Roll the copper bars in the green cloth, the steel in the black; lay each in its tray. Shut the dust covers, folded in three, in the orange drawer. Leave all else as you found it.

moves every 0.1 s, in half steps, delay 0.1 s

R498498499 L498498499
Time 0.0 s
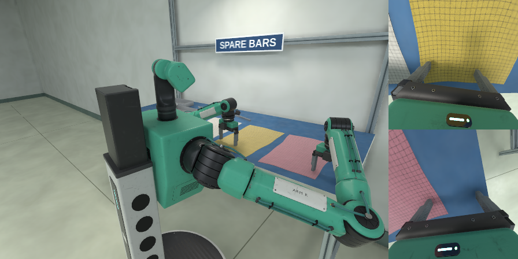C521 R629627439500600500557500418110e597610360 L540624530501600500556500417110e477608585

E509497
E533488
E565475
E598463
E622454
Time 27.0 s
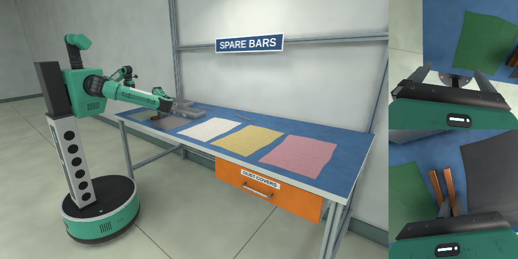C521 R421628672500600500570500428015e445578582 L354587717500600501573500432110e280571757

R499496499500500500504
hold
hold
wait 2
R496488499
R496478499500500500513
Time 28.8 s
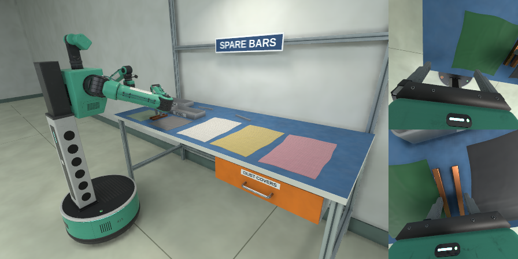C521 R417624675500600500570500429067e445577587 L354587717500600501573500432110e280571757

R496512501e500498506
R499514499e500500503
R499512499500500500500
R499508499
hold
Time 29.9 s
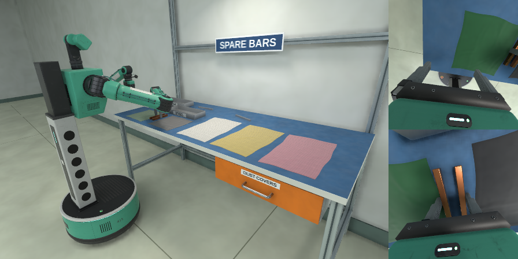C521 R417628676500600500570500429059e445578587 L354587717500600501573500432110e280571757

R499498499500500500489
hold
hold
hold
R499498499500500500489
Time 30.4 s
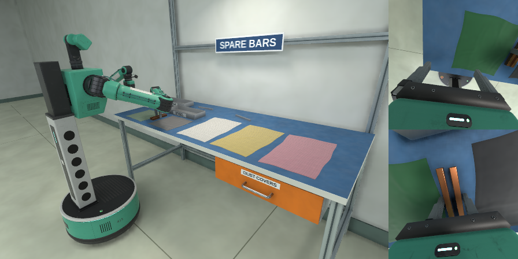C521 R417628676500600500570500429048e445578587 L354587717500600501573500432110e280571757

hold
hold
hold
R499498499500500500489
hold
hold
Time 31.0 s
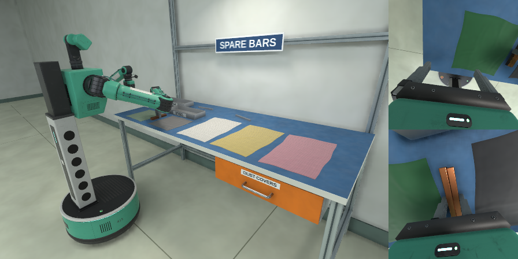C521 R417628676500600500571500429030e445578587 L354587717500600501573500432110e280571757

hold
hold
R497498500500500500506
hold
hold
hold
hold
R497498500500500500490
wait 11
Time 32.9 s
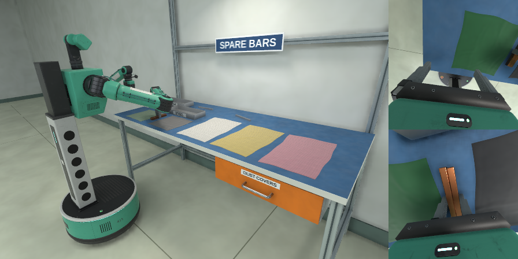C521 R417628676500600500571500429029e445578587 L354587717500600501573500432110e280571757

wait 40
R497480500500494500500 L497500497500508500497e499494501
R493460501500488500500 L494504497500514500493e491484506
R480446505501482499500 L493506496500520500500e489476508
R467450509501478499500 L492506494500524500494e487470510
R473466510500476500500 L490508493500528500500e483470511
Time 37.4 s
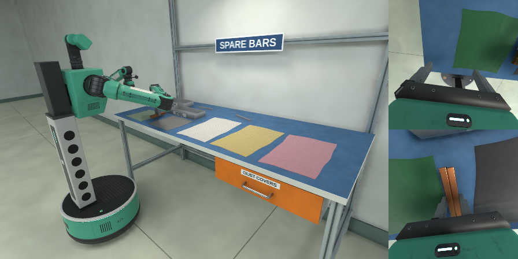C521 R414620676500600500578500437029e446574590 L353588717500600501564500423097e277566758

R483484508500474500500 L490510493500530500496e484468510
R484494507500470500500 L492510494500530500500e484468510
R479492507500468500500 L493508493499530499495e487468507
R473492510500468500500 L492508494499530499500e489466505
R470492512500468500500 L492508494500528500494e493470504
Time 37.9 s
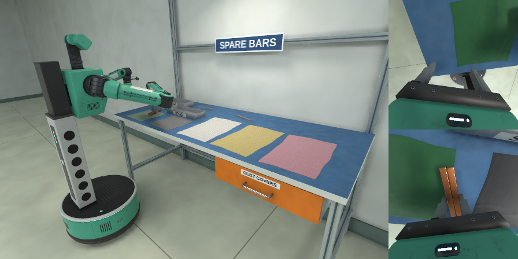C521 R408618679500600500592500461029e445573595 L352591715501600500539500408088e273556761

R467494512500468500500 L490510493500530500500e496486501
R467494512501468499500 L490510493500532500495
R469494511501470499500 L492510494500530500500
R472492511500470500500 L493508493500528500495
R472492511500470500500 L493508493500528500500
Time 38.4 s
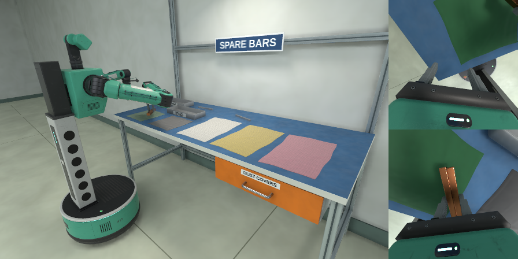C521 R400618683501600500600499491029e444573602 L350594714500600501511501401072e272555761

R470492512500470500500 L492508494500530500495
R467494512500468500500 L492510494500530500500
R467494512500468500500 L493510493500528500495
R469494511500468500500 L492510491500530500500
R470492512500468500500 L492510491500532500495
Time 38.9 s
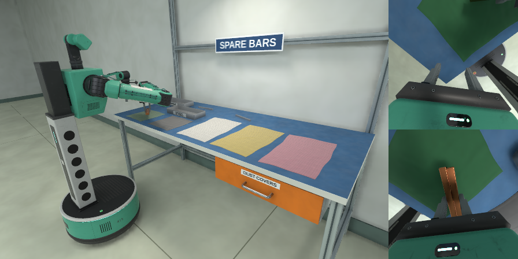C521 R391617686500600500598500522029e441573609 L348597712500600501483501401062e271557761

R470492512500470500500 L493510493500530500500
R472494511500472500500 L492508494500528500495
R474494508500470500500 L492508494500528500500
R476492507500468500500 L493508493499530499494
R480492505500468500500 L493510493500530500500
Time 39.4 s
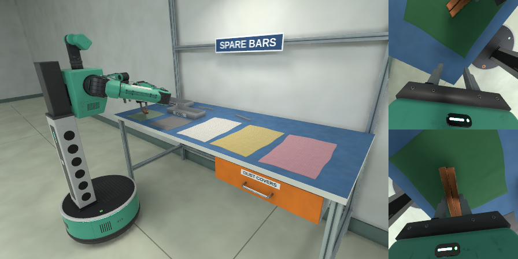C521 R384617689500600500587500550029e439572616 L346601711500600500455500411046e269559761

R483496505501470499500 L493510493500530500496
R477506508503476500500e493496518 L493508493500530500500
R469518511501484501500 L493508493500526500500e496498501
R476528507500488500500 L494506494500518500500
R489532503500490500500 L496502496500514500500
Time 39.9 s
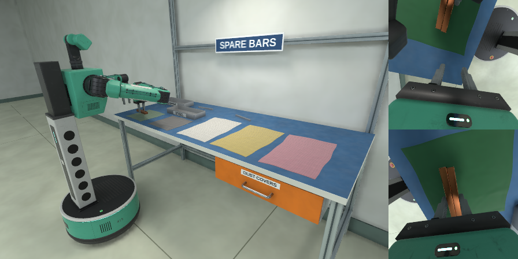C521 R377621692500600500573500568029e436573620 L344604710500600500433500426042e268559761

R496518499
R500500497 L499498496500502500503
hold
L500498497500500500495
hold
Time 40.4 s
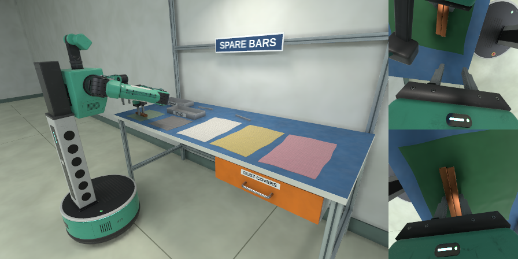C521 R377625692500600500571500570029e436575620 L344604709500600500430500429045e268559761

hold
L499498499
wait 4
L499498496
L497496494
hold
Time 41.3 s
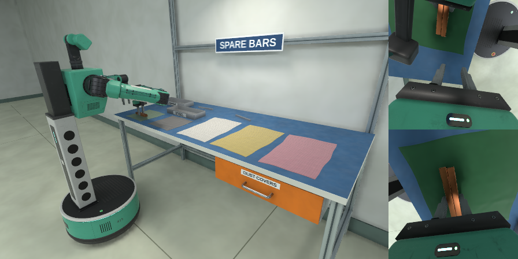C521 R377625692500600500571500570029e436575620 L344604709500600500430500429040e268559761

hold
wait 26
R499498499
R499502499
R497504497500498500500
R499504496
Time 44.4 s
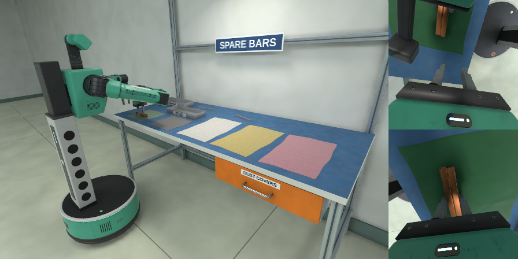C521 R377626692500600500571500571029e436575620 L344604709500600500430500429040e268559761

R500504497
R500502497
R499500499
hold
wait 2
R500500497500500500515
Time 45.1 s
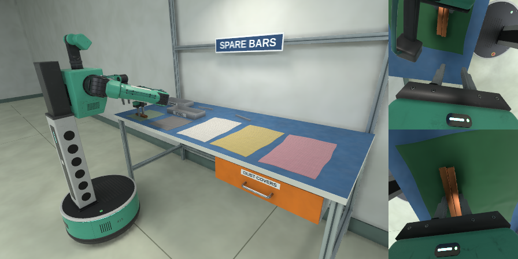C521 R377627692500600500570500571029e435576620 L344604709500600500430500429040e268559761

R500500497500500500506
hold
hold
hold
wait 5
R500488497 L500510494501500499503
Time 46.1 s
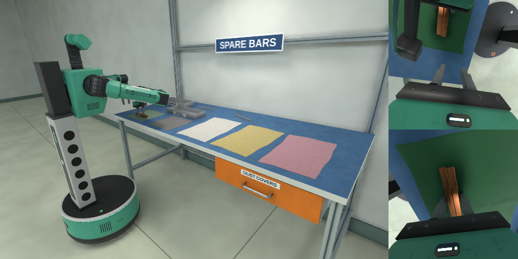C521 R377628692500600500570500571035e435576620 L344604709500600500430500429040e268559761

R500476497 L502522487501500499496
R502466493 L503530480
R502464484 L506534477
R500472469 L513530473
R501486455 L519524468
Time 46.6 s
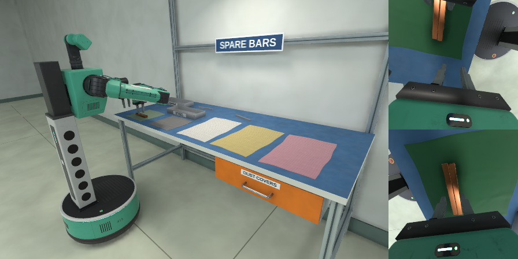C521 R377620689500600500570500571035e438573618 L346612704500600500429501429036e272564760

R504494443 L523520466
R502496442 L525516468
R502498442 L522514468
R502500445 L519516471
R502508453 L517524475
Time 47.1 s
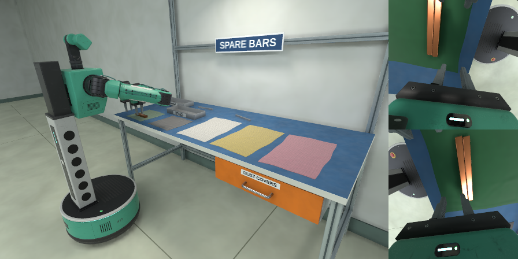C521 R378619674500600500570499571035e442573606 L352617696500600500430500429036e283569757

R500516466 L514530480
R499520482 L509530489
R500520494 L501526496
R499512499 L497514500
hold
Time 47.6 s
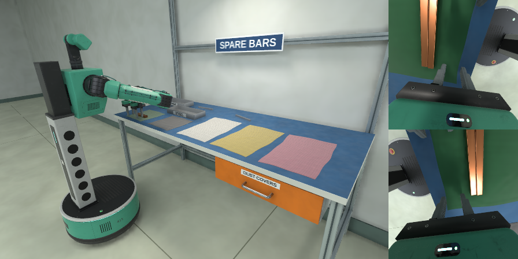C521 R379624669500600500570500571035e443576602 L355624693500600500430500429036e286573755

hold
hold
R497506500500500500495 L499506499500498500495
R497512500500500500490 L500514500500498500490
R497516500 L501516501
R499514501 L501512501
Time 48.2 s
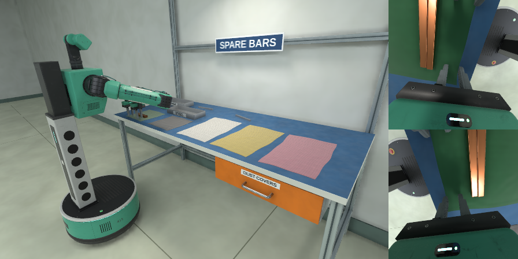C521 R378626669500600500570500571025e442577602 L355627694500600500430500428026e285574754

R499508499 L500506500
L499502499
hold
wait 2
R499500499 L499500499
R499502499 L499502499
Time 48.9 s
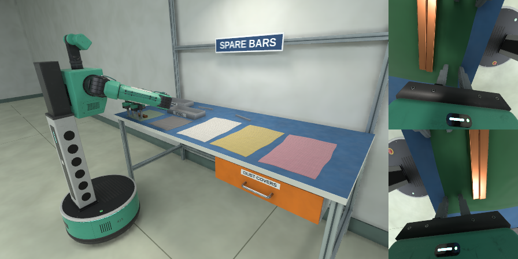C521 R378628669500600500570500571025e442578602 L355628694500600500430500428026e285575754

R500504500 L499504499
R500504500
R499506499
hold
R500504500 L500504500
R501504501500500500497 L501504501500500500496
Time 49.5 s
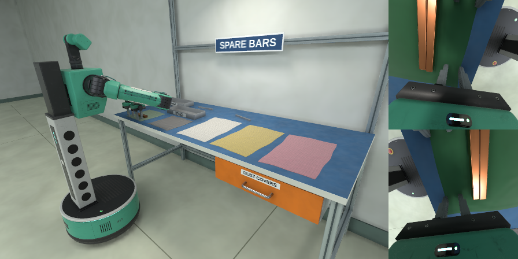C521 R378629669500600500570500571025e442578602 L355628694500600500430501428026e285575754

hold
R503504503500500500495 L501504501500500500497
L503504503
R501502501500500500496 L503504503500500500496
R503504503 L503502503
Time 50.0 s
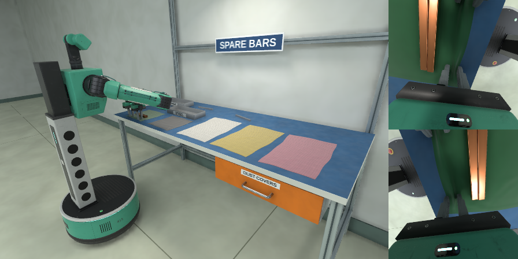C521 R379629670500600500570500571016e442578602 L356628694500600500430500429015e285575754

R503504503501500499497 L500502503500500500497
L501504501
R501502501500500500497 L503504503500500500497
R503504503
R503504503500500500497 L501502504500500500497
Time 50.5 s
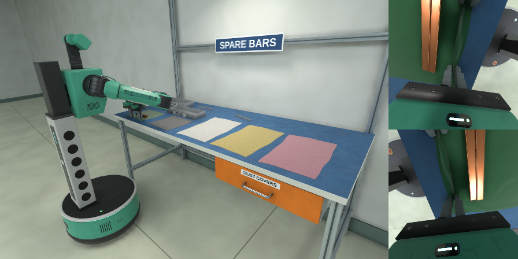C521 R380629671500600500570500571010e442578602 L356628695500600500430500429009e285575754

L501504504
R501504501 L503504503501500499495
R501504501500500500495
hold
hold
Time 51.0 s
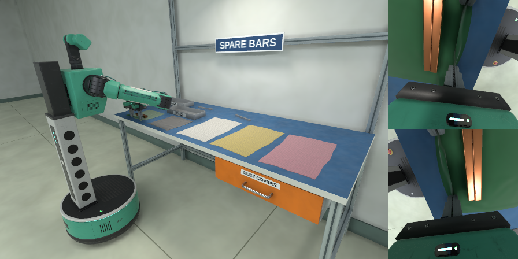C521 R380629671500600500570500571002e442577602 L357628696500600500430500429002e285574754

hold
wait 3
R500500500 L501500501500500503500
R501496501497500503500 L501494501499500504500
R503490503496500504500 L503490503496500504500
R503484503494500506500 L501484501494500506500
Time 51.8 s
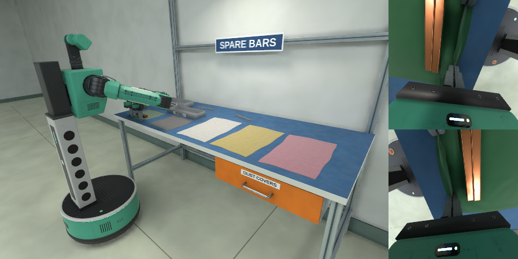C521 R381628672498600498570503571002e442577602 L357627696498600498430497429002e286574754

R504482504493500507500 L503482503493500507500
R506484506491500508500 L504484504490500510500
R506484506490500510500 L504486504489500511500
R507484507490500510500 L506486506489500511500
R507486507490500510500 L507486507489500511500
